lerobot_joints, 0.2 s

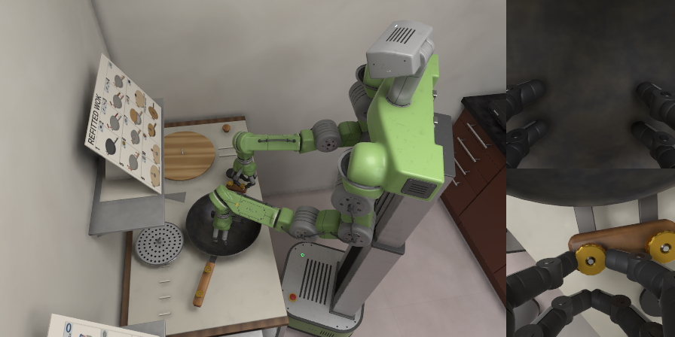R joints -21 -20 94 19 38 -114 65, 471 -47 100, 0 0 -100, 99 -10 0, 17, tips 17 -16 145, 18 17 146, -18 5 145, -18 -5 145. L joints -4 -16 63 48 39 -116 -46, 488 170 30, 1 0 -100, -3 100 0, 70, tips 18 43 147, 18 -43 146, -18 -43 147, -18 43 146. Torso joints 775. Base. Camera 200 825 1327, 16 -61 -78, -96 -29 2
{"right_j1.pos": -21.0, "right_j2.pos": -20.1, "right_j3.pos": 93.7, "right_j4.pos": 19.4, "right_j5.pos": 37.7, "right_j6.pos": -113.9, "right_j7.pos": 64.5, "right_grip.pos": 13, "right_thumb_x.pos": 17.4, "right_thumb_y.pos": -15.7, "right_thumb_z.pos": 145.2, "right_index_x.pos": 18.4, "right_index_y.pos": 17.0, "right_index_z.pos": 145.6, "right_middle_x.pos": -18.4, "right_middle_y.pos": 4.9, "right_middle_z.pos": 145.0, "right_ring_x.pos": -18.4, "right_ring_y.pos": -4.6, "right_ring_z.pos": 144.9, "left_j1.pos": -3.6, "left_j2.pos": -16.4, "left_j3.pos": 63.3, "left_j4.pos": 48.0, "left_j5.pos": 38.8, "left_j6.pos": -115.9, "left_j7.pos": -46.2, "left_grip.pos": 56, "left_thumb_x.pos": 18.4, "left_thumb_y.pos": 43.2, "left_thumb_z.pos": 146.6, "left_index_x.pos": 18.4, "left_index_y.pos": -43.1, "left_index_z.pos": 146.5, "left_middle_x.pos": -18.4, "left_middle_y.pos": -43.1, "left_middle_z.pos": 146.6, "left_ring_x.pos": -18.4, "left_ring_y.pos": 43.1, "left_ring_z.pos": 146.4, "t1.pos": 775.0, "forward.pos": 0.0, "left.pos": 0.0, "turn_left.pos": 0.0}

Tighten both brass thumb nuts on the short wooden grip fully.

{"right_j1.pos": -21.2, "right_j2.pos": -20.4, "right_j3.pos": 94.8, "right_j4.pos": 18.2, "right_j5.pos": 37.4, "right_j6.pos": -113.3, "right_j7.pos": 71.9, "right_grip.pos": 1, "right_thumb_x.pos": 18.2, "right_thumb_y.pos": 8.1, "right_thumb_z.pos": 133.4, "right_index_x.pos": 16.4, "right_index_y.pos": -19.0, "right_index_z.pos": 125.6, "right_middle_x.pos": -18.4, "right_middle_y.pos": -27.9, "right_middle_z.pos": 122.2, "right_ring_x.pos": -18.4, "right_ring_y.pos": 28.2, "right_ring_z.pos": 122.1, "left_j1.pos": -3.8, "left_j2.pos": -15.8, "left_j3.pos": 61.7, "left_j4.pos": 47.5, "left_j5.pos": 37.7, "left_j6.pos": -114.5, "left_j7.pos": -46.7, "left_grip.pos": 44, "left_thumb_x.pos": 18.4, "left_thumb_y.pos": 42.6, "left_thumb_z.pos": 146.6, "left_index_x.pos": 18.4, "left_index_y.pos": -38.2, "left_index_z.pos": 147.5, "left_middle_x.pos": -18.4, "left_middle_y.pos": -42.8, "left_middle_z.pos": 147.0, "left_ring_x.pos": -18.4, "left_ring_y.pos": 37.2, "left_ring_z.pos": 147.1, "t1.pos": 774.2, "forward.pos": 0.0, "left.pos": 0.0, "turn_left.pos": 0.0}
